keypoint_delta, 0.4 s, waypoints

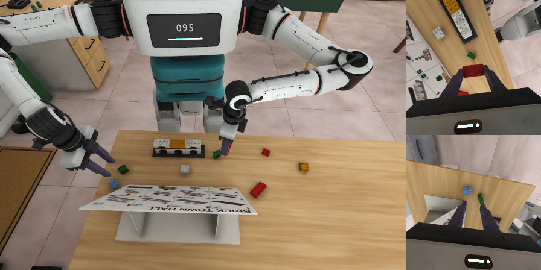R -329 632 288, 20 98 0, 1 0 100, 41. L 96 627 379, 0 100 0, 36 0 93, 62. Base. Camera 741, 1 83 56, 100 -1 0

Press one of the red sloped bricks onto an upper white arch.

R500500500 L450491513527500470474500532 B500500500
